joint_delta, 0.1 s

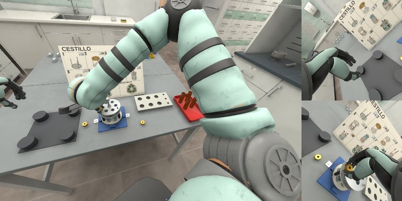R joints 127 44 -115 116 93 -77 144, 494 -79 115, 0 1 -100, 95 -32 -1, 15, tips 11 25 104, 20 52 105, 5 53 105. L joints 120 63 -104 98 104 -54 60, 587 136 202, 0 0 -100, -94 34 0, 28, tips 13 -19 105, 20 -59 106, 5 -60 106. Torso joints 220. Base. Camera 142 -52 494, 52 -47 -71, -60 -79 9

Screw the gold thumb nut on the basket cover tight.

R541411465425675425661486t502509497i499495499m500496498 L500500500500499500500500t500500500i500500500m500500500 B500500500
